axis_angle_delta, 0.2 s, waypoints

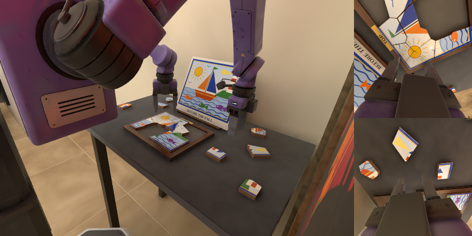R 481 -298 863, 0 1 -100, -100 -2 0, 48. L 444 9 857, 0 0 -100, -72 69 0, 69. Base. Camera -75 -531 1179, 66 60 -44, 68 -73 2

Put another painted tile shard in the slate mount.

right position: 0.0 -0.3 -0.1; rotation: 0.00 0.00 -1.00 2.0; gripper: 7.0
left position: 0.0 0.8 0.0; rotation: 0.53 0.29 -0.79 0.3
base: 0.0 0.0 0.0
